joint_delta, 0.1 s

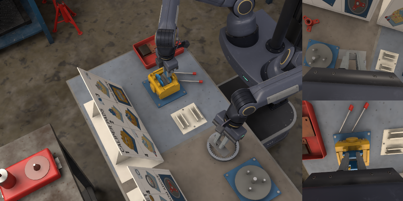R joints 13 57 65 78 116 -93 -126, 522 -68 116, 0 0 -100, -1 100 0, 19. L joints 37 19 40 92 137 -56 25, 528 334 166, 35 7 -93, 18 -98 0, 17. Torso joints 445. Base. Camera 915 702 1367, -18 -47 -86, -88 47 -7

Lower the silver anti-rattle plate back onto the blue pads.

R501500502496504498497515 L474503500510489496530483
